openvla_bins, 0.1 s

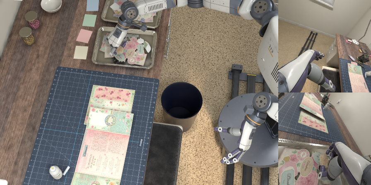R -97 -205 1947, 1 46 89, -64 69 -35, 26, tips 16 19 107, 16 76 107, 6 44 72, -10 40 64, -21 40 58. L 293 189 1428, -77 28 58, -19 -96 21, 96, tips 15 12 123, 21 -106 124, 4 -106 125, -13 -107 122, -28 -104 102. Camera 1676, -3 -45 -89

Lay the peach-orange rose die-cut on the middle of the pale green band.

129 133 116 126 129 140 65 128 128 128 128 128 128 128 128 128 128 128 128 128 128 128 128 128 128 128 128 128 255 128 128 128 128 128 128 128 128 128 128 128 128 128 128 128
